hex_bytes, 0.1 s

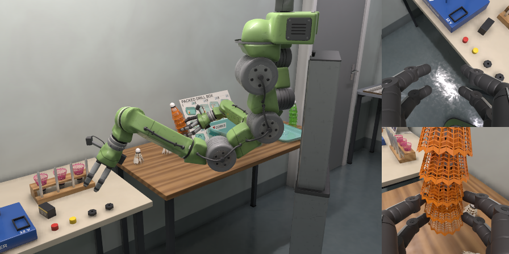R -42 608 1755, -89 45 0, -6 -11 99, 47, tips 18 -32 146, 18 32 146, -18 32 147, -18 -32 147. L -323 538 1034, -53 85 1, 2 0 100, 42, tips 19 29 146, 18 -29 147, -18 -29 146, -18 29 147. Base. Camera 791, 0 32 95, 100 1 0

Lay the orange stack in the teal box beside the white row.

7B98887028287977CABEA800800800800800800800800800800800800800800800800800800AAA800800800800800800800800800800800800800800800
